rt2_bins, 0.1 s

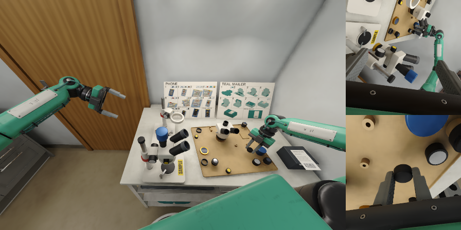R 346 -585 66, -10 32 -94, -96 -28 0, 29. L 645 94 327, -29 -81 -50, 9 -55 83, 110. Base. Camera 133 -27 687, 70 -22 -68, -30 -95 0

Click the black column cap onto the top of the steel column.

0 133 142 138 128 128 126 217 128 128 128 128 128 128 0 128 128 128
